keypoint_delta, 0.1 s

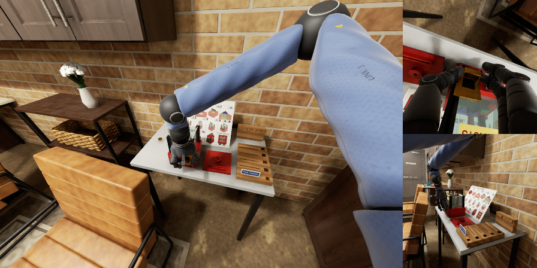R -79 537 465, 2 97 24, -100 3 -4, 35, tips 0 -24 179, 15 36 178, -15 31 181. Base. Head 4 37. Camera 585, 0 60 80, 100 1 0

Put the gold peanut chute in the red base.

R500503499485499502515499503t500510497i500500500m500487497 B500500500
